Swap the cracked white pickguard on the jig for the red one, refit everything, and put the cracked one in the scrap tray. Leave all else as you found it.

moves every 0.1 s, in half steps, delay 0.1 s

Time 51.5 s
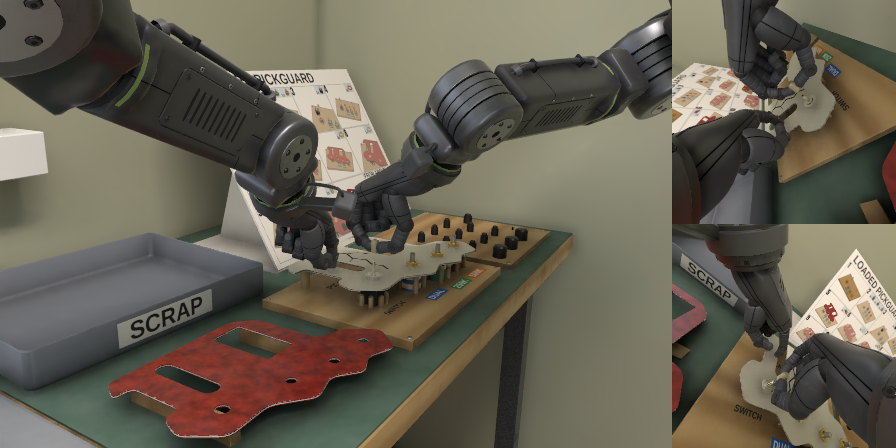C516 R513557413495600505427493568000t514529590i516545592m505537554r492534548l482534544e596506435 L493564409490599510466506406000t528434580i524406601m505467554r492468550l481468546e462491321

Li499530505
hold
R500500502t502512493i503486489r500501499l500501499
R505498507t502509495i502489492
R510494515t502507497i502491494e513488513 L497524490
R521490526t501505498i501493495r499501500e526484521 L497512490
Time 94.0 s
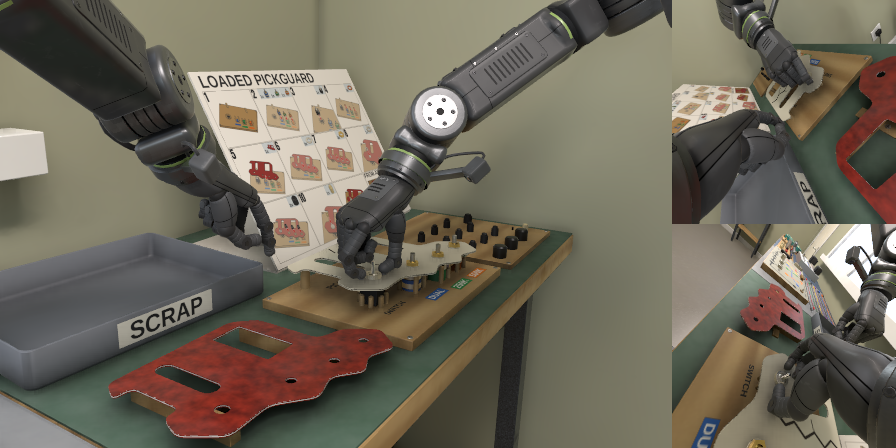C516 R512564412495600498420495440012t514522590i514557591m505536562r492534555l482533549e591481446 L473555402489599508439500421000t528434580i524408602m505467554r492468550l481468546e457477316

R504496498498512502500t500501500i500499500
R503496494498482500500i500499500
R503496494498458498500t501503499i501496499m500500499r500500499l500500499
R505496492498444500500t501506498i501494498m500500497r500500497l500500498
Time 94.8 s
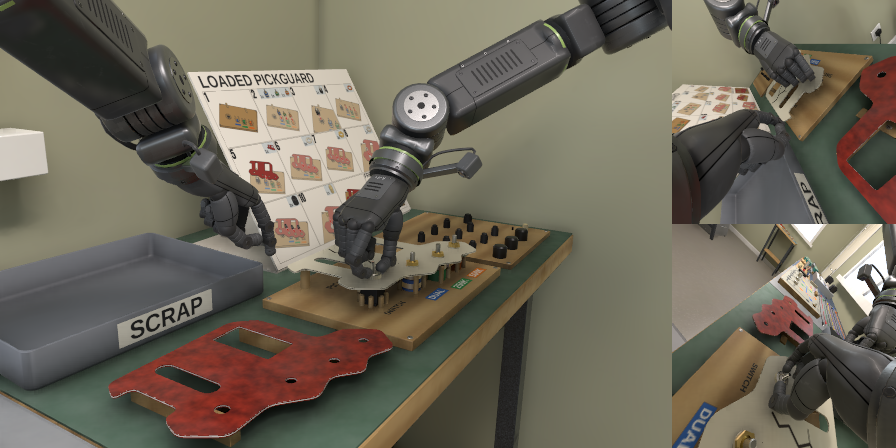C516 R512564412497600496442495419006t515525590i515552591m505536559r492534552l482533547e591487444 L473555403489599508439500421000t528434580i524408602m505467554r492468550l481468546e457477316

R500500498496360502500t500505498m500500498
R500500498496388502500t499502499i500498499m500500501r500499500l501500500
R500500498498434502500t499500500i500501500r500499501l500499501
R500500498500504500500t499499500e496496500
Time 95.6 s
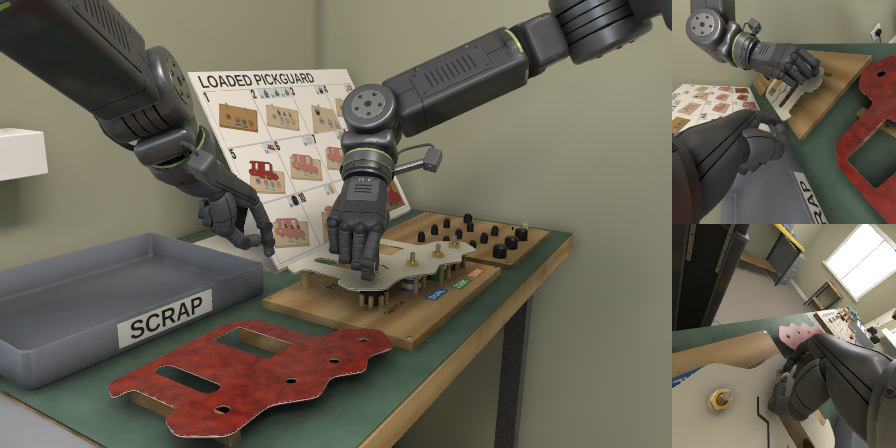C516 R512564412499600494483494402009t515523590i515554591m505536559r492534552l482533547e580490437 L473555402489599508438500421000t528434580i524408602m505467554r492468550l481468546e457477316

R507492495498606504500m500500502r500500502e558456542
R504494498498586504500i500501501m500500503l500500501e525442531
R502500500498574504500r500500502l500500501e484422518
R504500502498560504500t500504501i500497501r499500502l500500502
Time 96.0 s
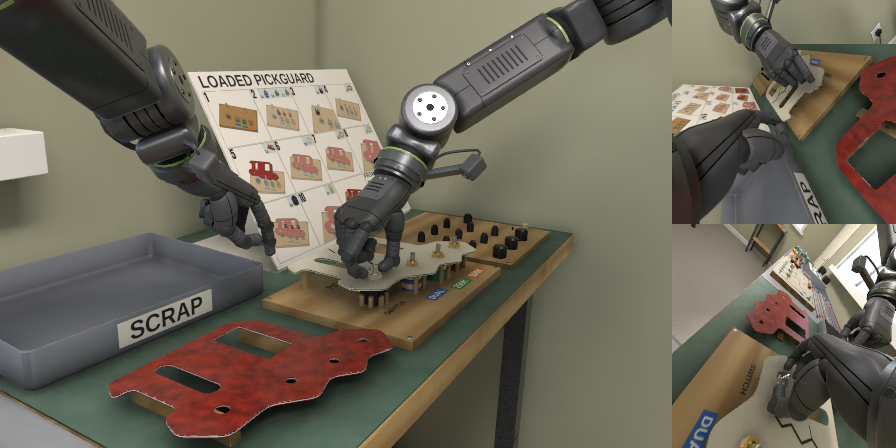C516 R512564412496600497426495433012t514522590i515557591m505536561r492534554l482533548e591484445 L473555402489599508439500421000t528434580i524408602m505467554r492468550l481468546e457477316

Rt500502500i500498500
R504496498498512502500t500501500
R503496494498482500500i500498499e538564500
R503496494498456500500t501504498i501495498m500500499r500500499l501500499
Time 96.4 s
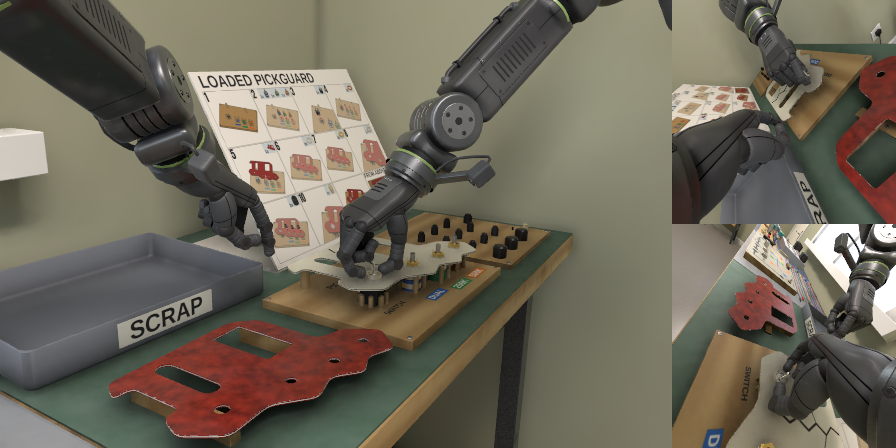C516 R512564412494600497414494449009t514524590i515555592m505536562r491534555l482533550e586472446 L473555402489599508439500421000t528434580i524408602m505467554r492468550l481468546e457477316

R507494495498440500500t501504498m500500498r500500498l501501498
R504494496498426500500t501505498m500500498r500500497
R500498498498404500500t500504499i500497499m500500498l500500498
R498500500498382500500t500504499m500500498r500500498l500500498
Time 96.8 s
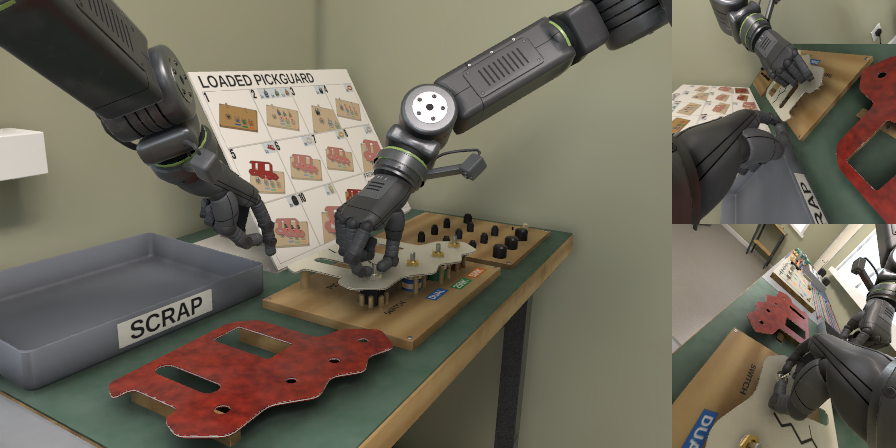C516 R512564412497600496434495425005t515526589i515550590m506536560r491534553l482533548e592485445 L473555403489599508439500421000t528434580i524408602m505467554r492468550l481468546e457477316

R498502498498364502500t500505499i500497499m500500498r500501498e389526430
R500500496496366502500r500500499
R501500494498400502500t500501500i500501501m500500501l500500501
R500500496498442500500t500496502i499507502m500500502r500500502l501499502
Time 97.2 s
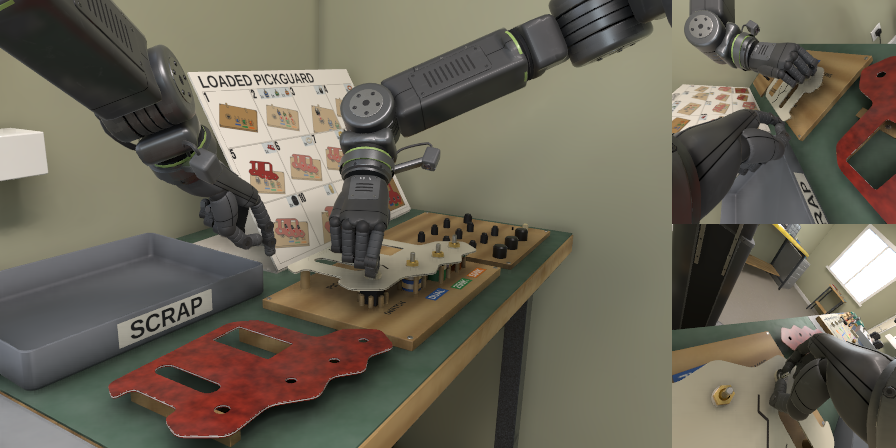C516 R512564412500600494495494400002t515527589i516548589m506536558r491534551l482533546e580491436 L473555403489599508439500421000t528434580i524408602m505467554r492468550l481468546e457477316

Rt499493501i498510502m500500504r500500502l501499503
Rt498493501i498511502m500501503
Rt499495500i498509502r500500502
R504500500t500498500i500503501l500500501
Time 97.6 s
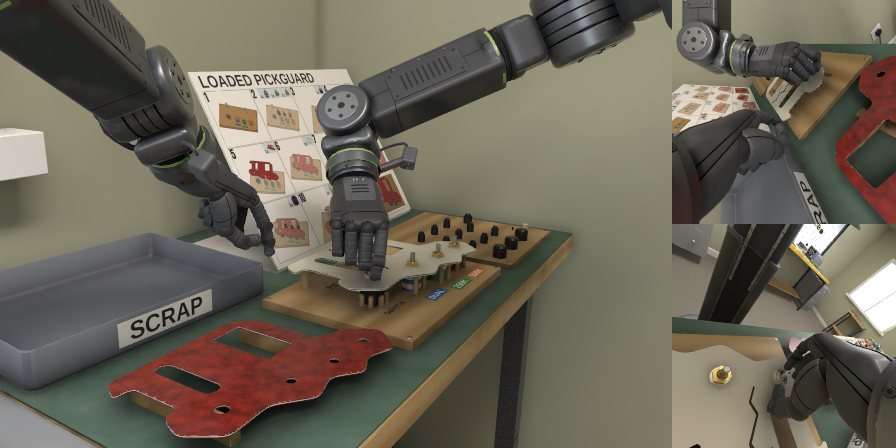C516 R512564412501600492512492401012t514521591i514557591m506536561r492534553l482532549e572491431 L473555402489599508439500421000t528434580i524408602m505467554r492468550l481468546e457477316

Ri500499500r500500502
Rr500500501
R504498500502510500500t500502500i500497500
R504496500502548500500t500503499i500498499e543494535
R504496500502590500500t501506498i501495498m500500498r500500498l500501499
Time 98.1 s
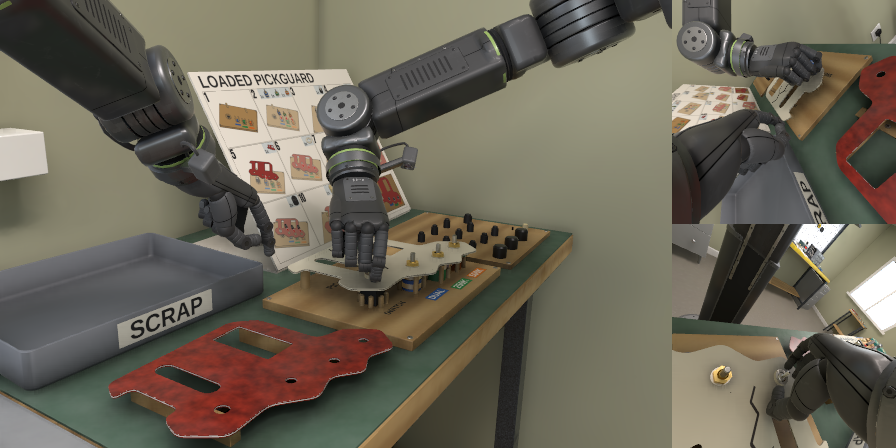C516 R512564412501600493510493401014t514520591i514558591m506537562r492534555l482532550e572491431 L473555402489599508439500421000t528434580i524408602m505467554r492468550l481468546e457477316

R506494497500624500500t500501500i500499500m499500500r500501500l500501500e609484574
R508492497500636502500t500503499i500496499m500500499r500500499l500500499
R509492495498620504500t500498501i500502501m500500501r500500501l500500501
R506494497496598504500m500500501e550456537
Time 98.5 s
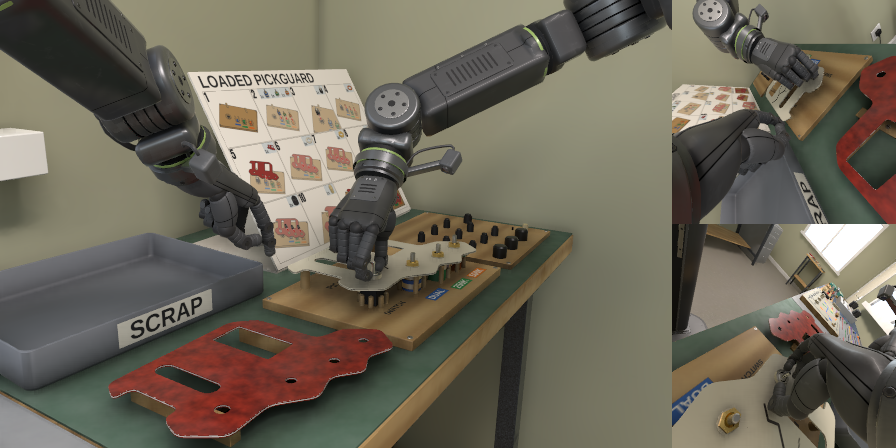C516 R512564412498600497452496412009t514524589i515555590m505537561r492534555l482533549e586489441 L473555403489599508438500421000t528434580i524408602m505467554r492468550l481468546e457477316

R504496498498580504500
R502498500498570504500
R504498500498554504500t500504500i500496500
R504498500t500503499i500498499
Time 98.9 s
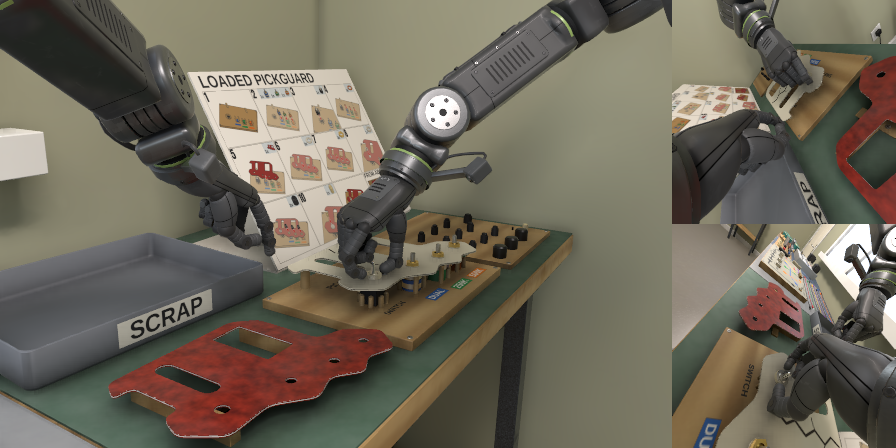C516 R512564413495600498419495442012t514522590i515557591m505537562r492534555l482533550e590480446 L473555402489599508439500421000t528434580i524408602m505467554r492468550l481468546e457477316

R504498498498506502500t500501500i500499500
R503496494498478500500i500499500
R505496494500456498500t500503499i500496499m500500499r500500499l501500499
R505494492498442500500t500502500i500497500m500500501r500500501l501500500
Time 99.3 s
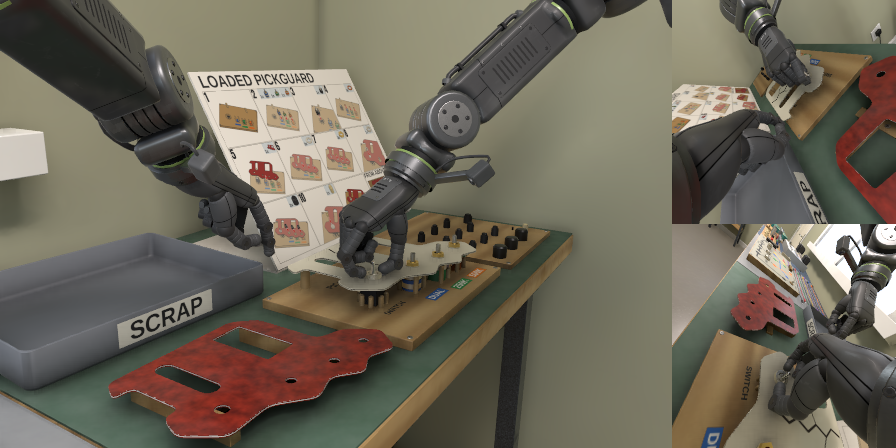C516 R512564412495600497417494445009t514524590i515555591m505537562r492534555l482533550e588476446 L473555402489599508439500421000t528434580i524408602m505467554r492468550l481468546e457477316

R505494494498432500500t500502499i500498499m500499500r500500499
R500498496498410500500t500502499m500500498r500500498l500500499
R498500500498386500500t501504499i501497499m500500497l500500498
R498502500498366502500i501496499m500500497r500500497e392530433
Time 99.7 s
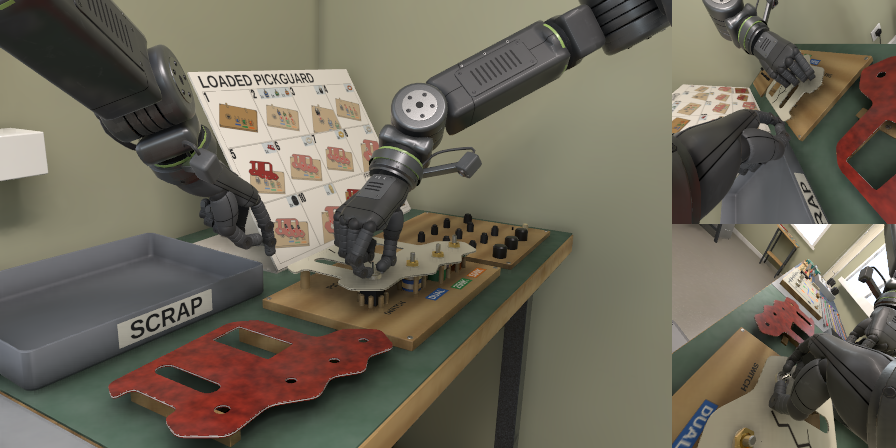C516 R513564412497600496444495417006t515526590i515552590m505536561r492534554l482533549e591487444 L473555403489599508439500421000t528434580i524408602m505467554r492468550l481468546e458477316

R500500498496362502500t500505499
R500500496496396502500t500502499i500498499r500500499
R500500498498446500500t499499500i499502500m500500502r500500502l500500501
R500500498500518500500t499496501i499504501m500500504e509496509
